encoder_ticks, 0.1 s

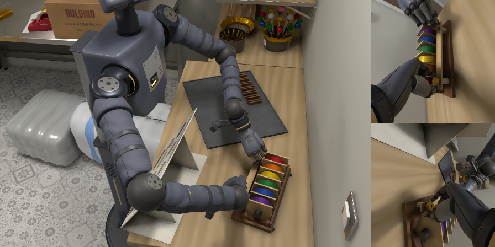R joints 76 51 -113 90 136 -42 -132, 476 -181 79, 35 28 -89, -62 78 0, 14, tips 15 25 124, 15 65 125, 6 44 74, -10 40 66, -22 39 60. L joints 46 30 -81 105 16 -55 14, 500 18 78, 38 20 -90, -47 88 0, 11, tips 15 -29 124, 15 -66 126, 6 -43 74, -10 -40 66, -22 -39 60. Torso joints 845. Base. Camera 570 -931 1170, -25 67 -69, 95 31 -4
2917,2628,759,3072,3600,1567,542,14,15,25,124,15,65,125,6,44,74,-10,40,66,-22,39,60,2569,2386,1131,3243,2233,1419,2210,11,15,-29,124,15,-66,126,6,-43,74,-10,-40,66,-22,-39,60,845,0,0,2048

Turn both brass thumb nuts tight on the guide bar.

2918,2645,751,3104,3588,1633,599,13,15,24,124,15,61,125,6,44,75,-10,40,66,-21,39,60,2609,2415,1095,3237,2316,1508,2106,11,15,-28,124,15,-64,126,6,-44,74,-10,-40,66,-21,-39,60,845,0,0,2048
